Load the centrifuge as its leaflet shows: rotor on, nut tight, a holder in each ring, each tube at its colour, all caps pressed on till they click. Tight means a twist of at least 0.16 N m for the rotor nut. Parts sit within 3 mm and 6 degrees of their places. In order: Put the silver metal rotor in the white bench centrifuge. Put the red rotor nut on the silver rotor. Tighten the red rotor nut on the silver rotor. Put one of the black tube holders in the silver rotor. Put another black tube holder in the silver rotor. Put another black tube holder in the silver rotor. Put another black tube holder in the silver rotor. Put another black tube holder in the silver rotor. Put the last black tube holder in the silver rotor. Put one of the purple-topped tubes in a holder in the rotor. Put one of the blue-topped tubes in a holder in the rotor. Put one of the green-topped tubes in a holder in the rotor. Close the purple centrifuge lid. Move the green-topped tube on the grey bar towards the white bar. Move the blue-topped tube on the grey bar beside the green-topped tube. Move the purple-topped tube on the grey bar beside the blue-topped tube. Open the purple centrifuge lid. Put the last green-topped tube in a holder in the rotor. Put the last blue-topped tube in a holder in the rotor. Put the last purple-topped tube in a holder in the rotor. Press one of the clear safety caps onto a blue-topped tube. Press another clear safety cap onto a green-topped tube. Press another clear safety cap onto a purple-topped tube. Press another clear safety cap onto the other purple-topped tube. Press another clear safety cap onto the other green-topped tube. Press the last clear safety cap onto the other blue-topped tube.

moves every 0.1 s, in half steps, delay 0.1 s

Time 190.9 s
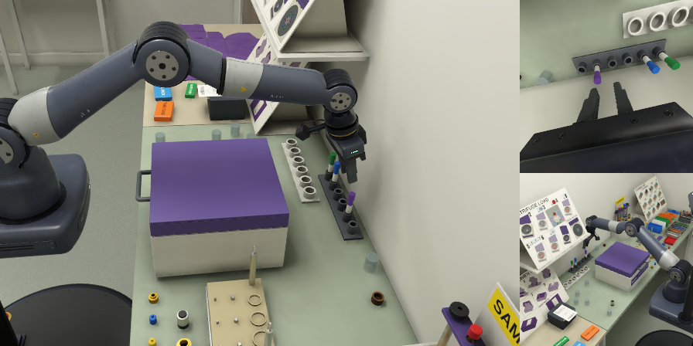C537 R561664465528596507476500597028e461590457

R504512496
R500502500500500500500
R499498499
R499498499
hold
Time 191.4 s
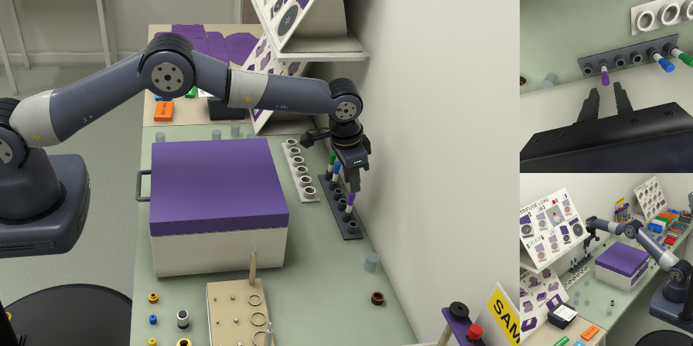C537 R562667462527596506479500598028e463594456

R500504500
R500510500
R503520500
R506526500
R507530501
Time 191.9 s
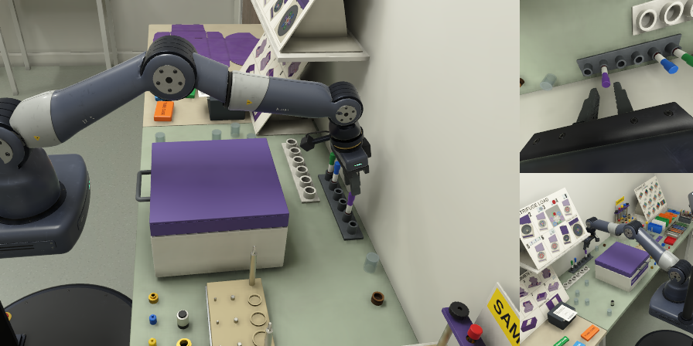C537 R563669462527596506479500598028e464596456

R506528500
R504518501
R501510501
R500502500
hold
